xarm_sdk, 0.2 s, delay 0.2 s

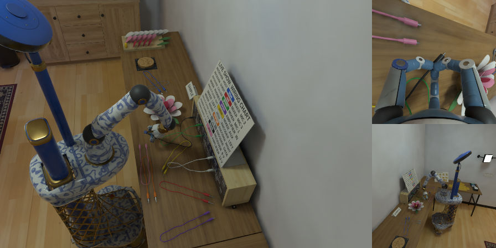R 402 55 60, -21 52 -83, 65 71 28, 1, tips 0 -9 133, 6 3 129, -8 6 133. Base. Camera -65 -997 1430, 38 56 -74, 86 -52 5
arm.set_servo_cartesian([401.6, 54.8, 59.5, 161.2, -29.1, 147.0])
arm.set_gripper_position(9)
arm.move_thumb(0.0, -9.4, 132.6)
arm.move_index(5.8, 3.4, 129.3)
arm.move_middle(-7.8, 6.3, 133.0)
base.move(0.0, 0.0, 0.0)

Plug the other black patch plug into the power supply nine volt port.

arm.set_servo_cartesian([401.4, 54.9, 104.3, 161.2, -29.4, 147.1])
arm.set_gripper_position(0)
arm.move_thumb(0.0, -0.3, 126.6)
arm.move_index(-1.4, -0.8, 124.4)
arm.move_middle(4.3, -2.7, 123.2)
base.move(0.0, -0.1, 0.0)
